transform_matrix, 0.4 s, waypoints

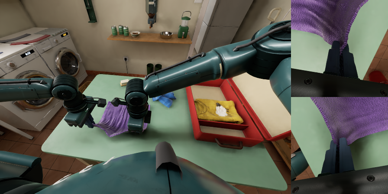R 324 72 91, 0 1 -100, 100 1 0, 3. L 315 280 87, -1 -1 -100, -100 0 1, 3. Base. Head 9 46. Camera 109 12 508, 69 10 -72, 15 -99 0
right matrix: -0.006 1.000 0.001 0.324 1.000 0.006 0.013 0.072 0.013 0.001 -1.000 0.091; gripper: 0.003
left matrix: -0.003 -1.000 -0.006 0.315 -1.000 0.003 -0.006 0.280 0.006 0.006 -1.000 0.087; gripper: 0.003
base: 0.000 0.000 0.000
head: 0.149 0.800

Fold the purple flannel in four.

right matrix: -0.003 1.000 0.002 0.360 1.000 0.003 0.013 0.069 0.013 0.002 -1.000 0.122; gripper: 0.001
left matrix: -0.003 -1.000 -0.005 0.352 -1.000 0.003 -0.002 0.284 0.002 0.005 -1.000 0.117; gripper: 0.000
